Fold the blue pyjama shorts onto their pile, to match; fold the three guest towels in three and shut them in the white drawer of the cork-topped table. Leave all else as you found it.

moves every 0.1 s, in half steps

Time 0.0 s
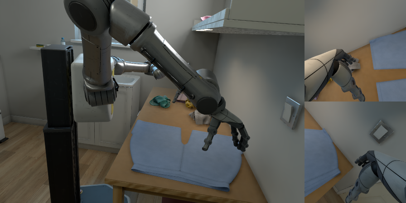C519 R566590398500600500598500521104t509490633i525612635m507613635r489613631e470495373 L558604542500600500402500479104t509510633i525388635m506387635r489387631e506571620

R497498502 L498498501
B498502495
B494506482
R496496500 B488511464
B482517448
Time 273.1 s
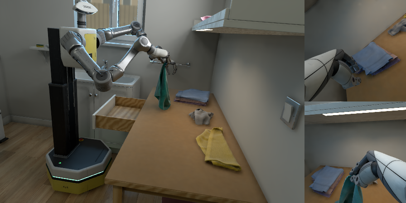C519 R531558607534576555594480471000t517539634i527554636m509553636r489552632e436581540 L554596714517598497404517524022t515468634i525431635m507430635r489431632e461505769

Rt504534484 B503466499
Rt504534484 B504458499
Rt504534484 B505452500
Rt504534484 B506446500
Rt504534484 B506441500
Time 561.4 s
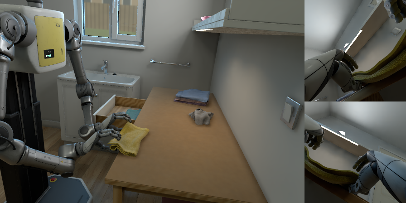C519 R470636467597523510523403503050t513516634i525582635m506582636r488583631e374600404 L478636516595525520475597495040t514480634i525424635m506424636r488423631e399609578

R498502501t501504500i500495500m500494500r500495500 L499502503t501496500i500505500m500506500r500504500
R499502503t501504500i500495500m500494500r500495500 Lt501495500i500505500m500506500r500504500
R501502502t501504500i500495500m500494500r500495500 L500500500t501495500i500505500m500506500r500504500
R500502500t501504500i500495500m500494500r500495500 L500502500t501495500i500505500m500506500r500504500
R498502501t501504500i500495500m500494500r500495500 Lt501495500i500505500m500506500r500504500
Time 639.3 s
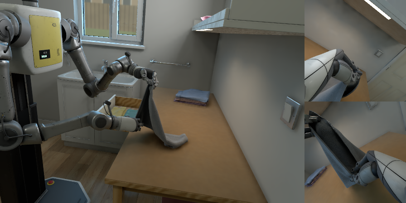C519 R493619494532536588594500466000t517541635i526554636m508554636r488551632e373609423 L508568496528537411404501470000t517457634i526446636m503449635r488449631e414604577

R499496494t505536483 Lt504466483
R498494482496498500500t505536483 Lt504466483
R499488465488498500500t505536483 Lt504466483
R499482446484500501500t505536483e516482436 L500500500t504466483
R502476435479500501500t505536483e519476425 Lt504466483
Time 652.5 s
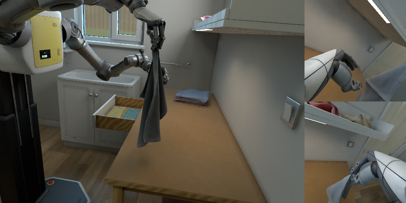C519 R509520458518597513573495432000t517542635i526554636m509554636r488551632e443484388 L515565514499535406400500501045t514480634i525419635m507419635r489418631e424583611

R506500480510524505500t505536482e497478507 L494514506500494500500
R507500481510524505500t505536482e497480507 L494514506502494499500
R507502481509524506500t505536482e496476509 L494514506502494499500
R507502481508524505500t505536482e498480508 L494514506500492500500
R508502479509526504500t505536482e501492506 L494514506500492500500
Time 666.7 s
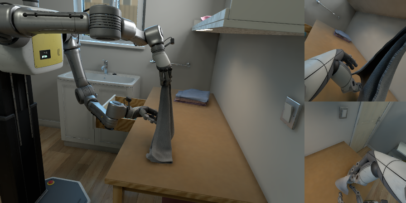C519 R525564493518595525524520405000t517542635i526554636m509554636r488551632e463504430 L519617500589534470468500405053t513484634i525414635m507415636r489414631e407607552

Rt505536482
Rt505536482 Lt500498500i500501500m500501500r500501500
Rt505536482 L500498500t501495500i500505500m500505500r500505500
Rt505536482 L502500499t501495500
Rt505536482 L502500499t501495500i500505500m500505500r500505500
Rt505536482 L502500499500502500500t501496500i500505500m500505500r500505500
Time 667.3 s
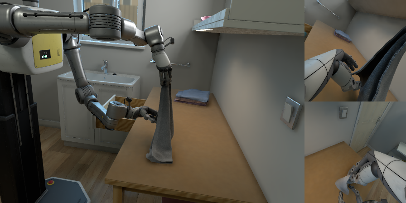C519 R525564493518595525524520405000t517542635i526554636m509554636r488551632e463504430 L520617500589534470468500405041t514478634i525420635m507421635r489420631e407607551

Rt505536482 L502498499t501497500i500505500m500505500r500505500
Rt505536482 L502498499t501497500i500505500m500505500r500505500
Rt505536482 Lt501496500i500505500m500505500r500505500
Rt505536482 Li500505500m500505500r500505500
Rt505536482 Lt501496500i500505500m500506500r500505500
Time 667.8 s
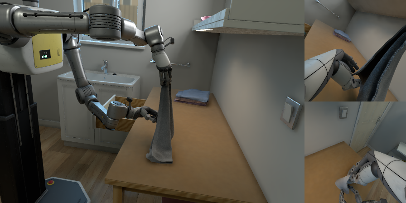C519 R525564493518595525524520405000t517542635i526554636m509554636r488551632e463504430 L520617499589534469467500406028t515473634i525428636m507429636r489428631e408607551

Rt505536482 Lt501496500i500505500m500506500r500505500
Rt505536482 Lt501496500i500506500m500506500r500505500
Rt505536482 Lt501496500i500506500m500506500r500505500
Rt505536482 Lt501496500i500506500m500506500r500505500
Rt505536482 Lt501496501i500506500m500506500r500506500
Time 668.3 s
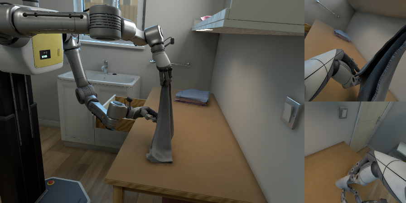C519 R525564493518595525524520405000t517542635i526554636m509554636r488551632e463504430 L520617499589534469467500406012t516467634i525437636m507439636r489436632e408607551

Rt505536482 Lt501496501i500506500m500506500r500506500
Rt505536482 Lt501495500i500506500m500506500r500506500
Rt505536482 Lt501493500i500506500m500506500r500506500
Rt505536482 Lt501493500i500507499m500506500r500506500
Rt505536482 Lt501493499m500504499r500505500
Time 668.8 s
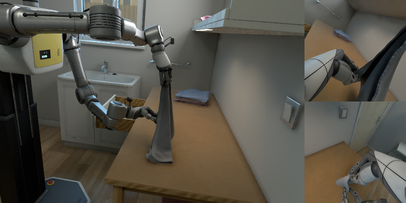C519 R525564493518595525524520405000t517542635i526554636m509554636r488551632e463504430 L520617499589534469467500406001t516463636i526445636m507445637r489446632e408607551

Rt505536482 Lt501491497i499506498m499505497
Rt505536482 Lt503477492i497512495m499509495
Rt505536482 Lt504465485i495518492m499512493
Rt505536482 Lt505460482i493520490m498513493
Rt505536482 Lt505461482i494521490
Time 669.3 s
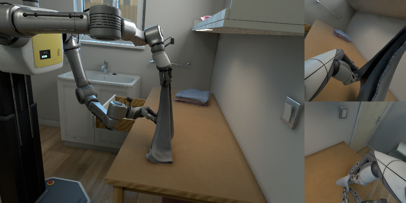C519 R525564493518595525524520405000t517542635i526554636m509554636r488551632e463504430 L520617499589534469467500406000t517461635i525445636m509446637r489448632e408607551

Rt505536482 Lt505462482
Rt505536482 Lt505462482
Rt505536482 Lt505462482
Rt505536482 Lt505462482
R497496499t505536482 L498496501501500502500t505462482
R497492495499496498500t505536482 L499488503504504502500t505462482
R495484489496490498500t505536482 L499478506508508502500t505462482
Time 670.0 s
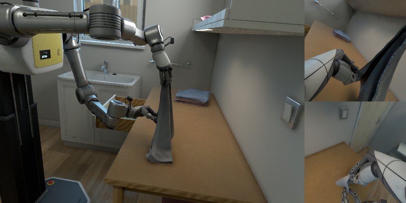C519 R525563492518595524526519405000t517542635i526554636m509554636r488551632e463503430 L520616500588536468466501406000t517461635i525445636m508446637r489448632e408607552

R493476481495484496500t505536482 L500464512514514503500t505462482e511498533
R491470475494478494500t505536482 L500452514517518504500t505462482e516496540
R490470473491476494500t505536482 L501446516518520505500t505462482e516496540
R490470473491476494500t505536482 L500446514518520505500t505462482e515496535
R492470472491478494500t505536482 L500446512518520505500t505462482e522492536
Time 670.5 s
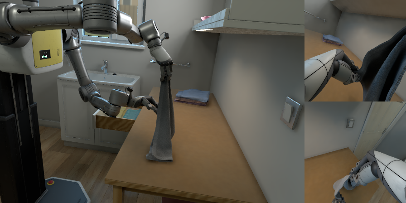C519 R524557486518596521545511411000t517542635i526554636m509554636r488551632e461498421 L520604503580545461451512414000t517461635i525445636m508446637r489448632e410607561

R492470472491478494500t505536483 L502446511519518504500t505462482e534486543
R490470473492476495500t505536483 L501448509519518504500t505462482e538482542
R490472473492476495500t505536482 L500446507518520505500t505462482e536482539
R490472473494478494500t505536482 L499446506518520505500t505462482e534482531
R489474471493478493500t505536482 L498446504518520505500t505462482e538482526
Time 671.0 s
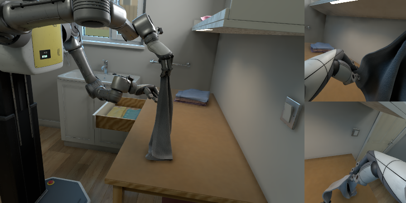C519 R522550479519596519562503422000t517542635i526554636m509554636r488551632e457493411 L521592505571555456436523426000t517461635i525445636m508446637r489448632e417603571

R487474472494478494500t505536482 L498446501519520507500t505462482e541478524
R486474471492480495500t505536482 L498444501520520506500t505462482e544474525
R487474472492480495500t505536482 L498444501519518504500t505462482e545472523
R487474472492480495500t505536482 L497446502518518505500t505462482e547470522
R487474472494480494500t505536482 L498446501519520507500t505462482
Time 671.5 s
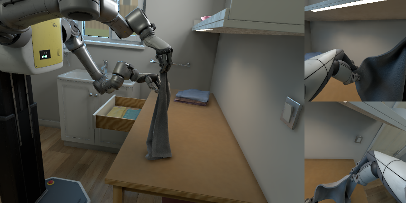C519 R519544472520597516576495435000t517542635i526554636m509554636r488551632e452489401 L520579505560566455424530443000t517461635i525445636m508446637r489448632e428597578

R486476471494480494500t505536482e476484461 L498442501519520507500t505462482
R486478471494480494500t505536482 L498442501518520505500t505462482
R487478472494480494500t505536482 L497444499518520505500t505462482
R487480475492480495500t505536482 L497444499518520505500t505462482
R488480477492480495500t505536482 L498442501519520507500t505462482e556450517
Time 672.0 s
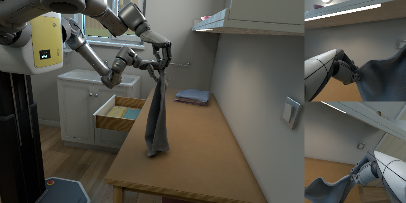C519 R517539465522597513585487450000t517542635i526554636m509554636r488551632e445485391 L520565505548576457414533462000t517461635i525445636m508447637r489448632e440587582

R489482479494482494500t505536482 L500442500519520507500t505462482e557446516
R489482479494482494500t505536482 L499440498518520505500t505462482e555444513
R489484479495482496500t505536482 L498440497518520505500t505462482e553442509
R489482479495482496500t505536482 L498440497518520505500t505462482e555430515
R488484481495482496500t505536482 L498440497520518506500t505462482e553426514
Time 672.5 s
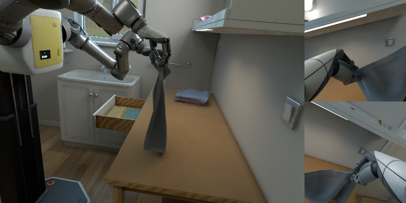C519 R515535459524596512592481465000t517542635i526554636m509554636r488551632e439484383 L520551505536585463407533483000t517461635i525445636m508447637r489448632e454573586

R488484481494482494500t505536482 L497440495519518507500t505462482e548430505
R488486481494484494500t505536482 L499438494518520505500t505462482e544434498
R489486483495484496500t505536482 L499438494518520505500t505462482
R490486485495482496500t505536482 L499438494518520505500t505462482
R489486486494482494500t505536482 L497440492518520505500t505462482
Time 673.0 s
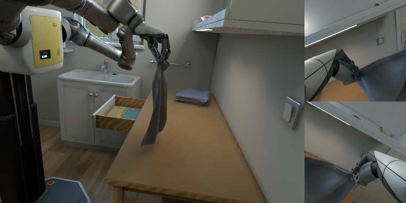C519 R513531455526596511595476480000t517542635i526554636m509554636r488551632e432483376 L519537503526592472404528505000t517461635i525445636m508447636r489448632e465556586

R490490488495486496500t505536482 L499450494515516505500t505462482
R492492491496490498500t505536482 L498462497511512503500t505462482
Rt505536482 L497478499t505462482
Rt505536482 L498490501501502502500t505462482
Rt505536482 Lt505462482
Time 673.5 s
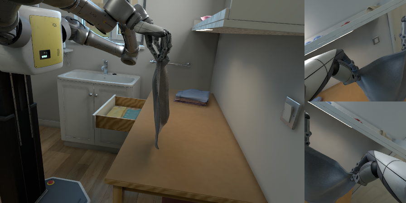C519 R512530453527596511596474487000t517542635i526554636m509554636r488551632e429483373 L519530502522595477404526513000t517461635i525445636m508447636r489448632e469547584

R498498501t505536482 Lt505462482
Rt505536482 Lt505462482
Rt505536482 Lt505462482
Rt505536482 Lt505462482
Rt505536482 Lt505462482
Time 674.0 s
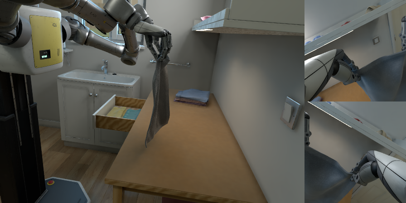C519 R512530453527596511596474487000t517542635i526554636m509554636r488551632e429483373 L519530502522595476404525513000t517461635i525445636m508447636r489448632e469547584

Rt505536482 Lt505462482
R498498504t505536482 L497498502t505462482
Rt505536482 Lt505462482
Rt505536482 Lt505462482
Rt505536482 Lt505462482
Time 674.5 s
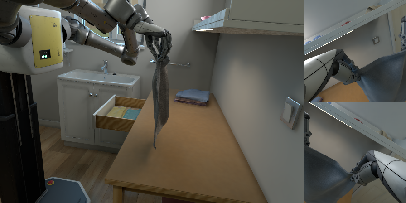C519 R512530453527596511596474487000t517542635i526554636m509554636r488551632e429483373 L519530503522595476404525513000t517461635i525445636m508447636r489448632e469547584

Rt505536482 L496498500t505462482
Rt505536482 Lt505462482
Rt505536482 Lt505462482
Rt505536482 Lt505462482
Rt505536482 Lt505462482
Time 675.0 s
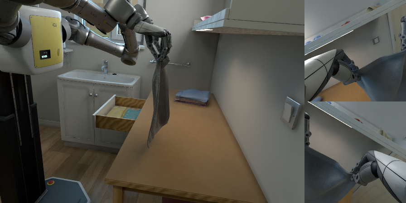C519 R512530453527596511596474487000t517542635i526554636m509554636r488551632e429483373 L519530502522595476404525513000t517461635i525445636m508447636r489448632e469547584

Rt505536482 Lt505462482
Rt505536482 Lt505462482
Rt505536482 Lt505462482
Rt505536482 Lt505462482
Rt505536482 Lt505462482
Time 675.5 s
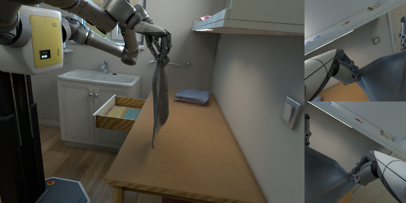C519 R512530453527596511596474487000t517542635i526554636m509554636r488551632e429483373 L519530502522595476404525513000t517461635i525445636m508447636r489448632e469547584

Rt505536482 Lt505462482
Rt505536482 Lt505462482
Rt505536482 Lt505462482
Rt505536482 Lt505462482
Rt505536482 Lt505462482
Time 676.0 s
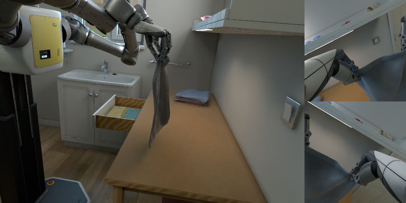C519 R512530453527596511596474487000t517542635i526554636m509554636r488551632e429483373 L519530502522595476404525513000t517461635i525445636m508447636r489448632e469547584

Rt505536482 Lt505462482
Rt505536482 Lt505462482
Rt505536482 Lt505462482
Rt505536482 Lt505462482
Rt505536482 Lt505462482
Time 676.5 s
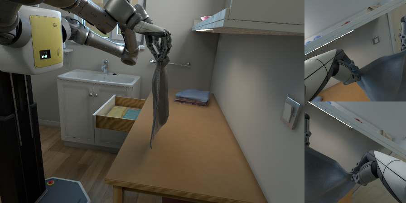C519 R512530453527596511596474487000t517542635i526554636m509554636r488551632e429483373 L519530502522595476404525513000t517461635i525445636m508447636r489448632e469547584

Rt505536482 Lt505462482
Rt505536482 Lt505462482
Rt505536482 Lt505462482
Rt505536482 Lt505462482
Rt505536482 Lt505462482
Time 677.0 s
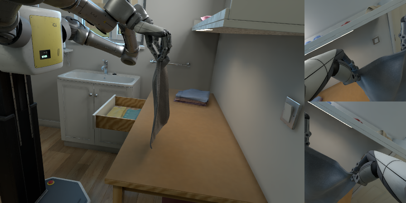C519 R512530453527596511596474487000t517542635i526554636m509554636r488551632e429483373 L519530502522595476404525513000t517461635i525445636m508447636r489448632e469547584

Rt505536482 Lt505462482
Rt505536482 Lt505462482
Rt505536482 Lt505462482
Rt505536482 Lt505462482
Rt505536482 Lt505462482
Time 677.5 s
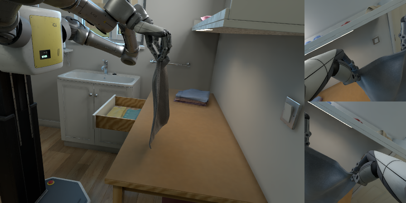C519 R512530453527596511596474487000t517542635i526554636m509554636r488551632e429483373 L519530502522595476404525513000t517461635i525445636m508447636r489448632e469547584

Rt505536482 Lt505462482
Rt505536482 Lt505462482
Rt505536482 Lt505462482
Rt505536482 Lt505462482
Rt505536482 Lt505462482
Rt505536482 Lt505462482
Rt505536482 Lt505462482
R503500498499500498500t505536482 L506500501501500497500t505462482
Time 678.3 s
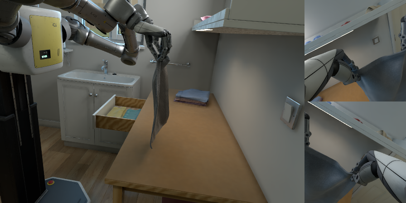C519 R512530453527596511596474487000t517542635i526554636m509554636r488551632e429483373 L519530502522595476404525513000t517461635i525445636m508447636r489448632e469547584

R512504497499500494500t505536482 L514504500500500493500t505462482
R527510495498500489500t505536482 L528508499498500489500t505462482
R540514492498500485500t505536482e515526505 L539514499499500487500t505462482
R546514490498498485500t505536482 L547516499499500484500t505462482
R546516490498498482500t505536482 L548516501498500482500t505462482
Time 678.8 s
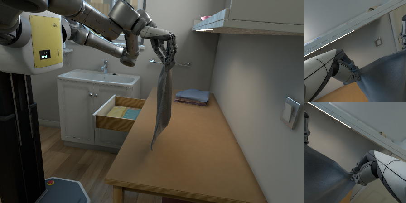C519 R520533451535593509593466487000t517542635i526554636m509554636r488551632e431487374 L528533502530592476407534513000t517461635i525445636m508447637r489448632e468550585

R546516490498500482500t505536482 L547514499497500483500t505462482
R546516490498500482500t505536483 L546516497497500483500t505462482
R547514492498500482500t505536483 L546516497498500482500t505462482e490516504
R546516490498500482500t505536482 L547516499498500482500t505462482
R546516490498500482500t505536482e515534509 L548514501498500482500t505462482
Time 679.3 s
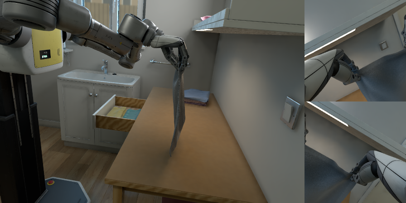C519 R534537448549587507587452488000t517542635i526554636m509554636r488551632e435497375 L541537501543586475413547512000t517461635i525445636m508447637r489448632e466553586

R546516490498500482500t505536482e517536513 L547516499498500482500t505462482
R540512492498500485500t505536482 L538514500498500485500t505462482
R529508494498500489500t505536482 L529510501497500488500t505462482
R514504496499500491500t505536482 L514506500497500492500t505462482
R504498500500500496500t505536482 Lt505462482
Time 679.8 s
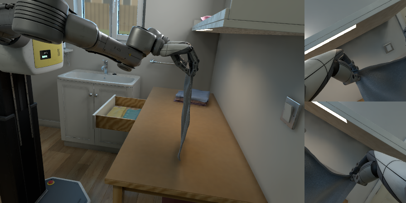C519 R543540446558581506581443489000t517542635i526554636m509554636r488551632e438504376 L551541501553581473419557512000t517461635i525445636m508446637r489448632e464557585

Rt505536482 Lt505462482
Rt505536482 Lt505462482
Rt505536482 L498498501t505462482
Rt505536482 Lt505462482
Rt505536482 Lt505462482
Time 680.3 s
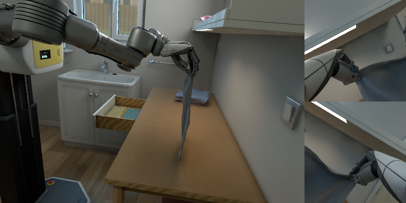C519 R544540446558581506581443489000t517542635i526554636m509554636r488551632e438504377 L551541501553580473419557511000t517461635i525445636m508446637r489448632e464558585

R496498500t505536482 Lt505462482
Rt505536482 Lt505462482
Rt505536482 Lt505462482
Rt505536482 Lt505462482
Rt505536482 Lt505462482
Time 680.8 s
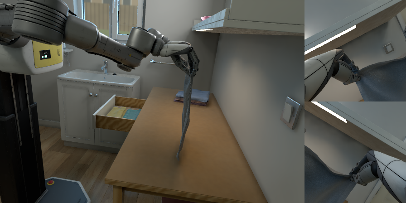C519 R543540446558581506581443489000t517542635i526554636m509554636r488551632e438504377 L551540501553580473419557511000t517461635i525445636m508446637r489448632e464558585

Rt505536482 Lt505462482
Rt505536482 Lt505462482
Rt505536482 Lt505462482
Rt505536482 Lt505462482
Rt505536482 Lt505462482
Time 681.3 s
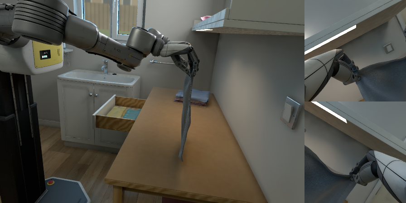C519 R543540446558581506581443489000t517542635i526554636m509554636r488551632e438504377 L551540501553580473419557511000t517461635i525445636m508446637r489448632e464558585

Rt505536482 Lt505462482
Rt505536482 Lt505462482
Rt505536482 Lt505462482
Rt505536482 Lt505462482
Rt505536482 Lt505462482
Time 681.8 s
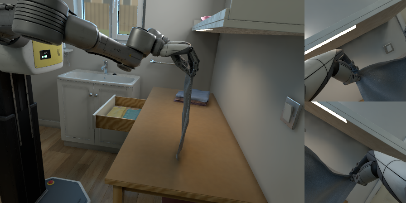C519 R543540446558581506581443489000t517542635i526554636m509554636r488551632e438504377 L551540501553580473419557511000t517461635i525445636m508446637r489448632e464558585

Rt505536482 Lt505462482
Rt505536482 Lt505462482
Rt505536482 Lt505462482
Rt505536482 Lt505462482
Rt505536482 Lt505462482
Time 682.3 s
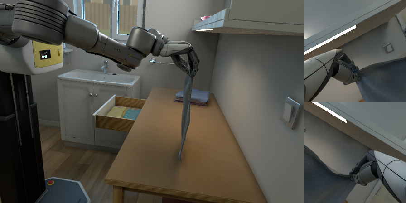C519 R543540446558581506581443489000t517542635i526554636m509554636r488551632e438504377 L551540501553580473419557511000t517461635i525445636m508446637r489448632e464558585

Rt505536482 Lt505462482
Rt505536482 Lt505462482
Rt505536482 Lt505462482
Rt505536482 Lt505462482
Rt505536482 Lt505462482
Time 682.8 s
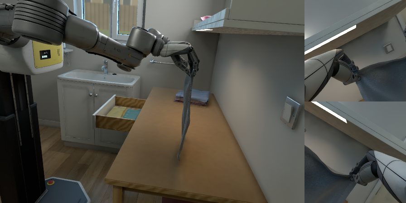C519 R543540446558581506581443489000t517542635i526554636m509554636r488551632e438504377 L551540501553580473419557511000t517461635i525445636m508446637r489448632e464558585

Rt505536482 Lt505462482
Rt505536482 Lt505462482
Rt505536482 Lt505462482
Rt505536482 Lt505462482
Rt505536482 Lt505462482
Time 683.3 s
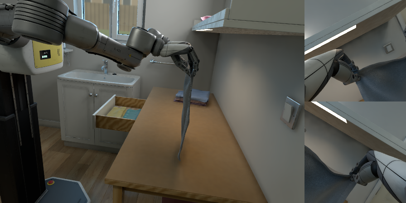C519 R543540446558581506581443489000t517542635i526554636m509554636r488551632e438504377 L551540501553580473419557511000t517461635i525445636m508446637r489448632e464558585

Rt505536482 Lt505462482
Rt505536482 Lt505462482
Rt505536482 Lt505462482
Rt505536482 Lt505462482
Rt505536482 Lt505462482
